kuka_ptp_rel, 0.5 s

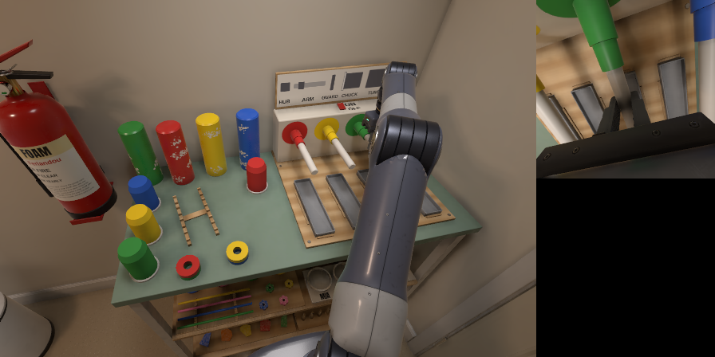R joints 32 60 28 -1 92 -32, 602 -338 135, 0 -1 -100, 0 -100 1, 20. Torso joints 407. Base. Head -12 44. Camera 22 135 637, 70 -15 -70, -21 -98 0

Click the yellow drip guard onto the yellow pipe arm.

PTP_REL {A1 -0.01, A2 0.05, A3 -0.10, A4 -0.04, A5 0.17, A6 -0.04}
GRIP(76.0)
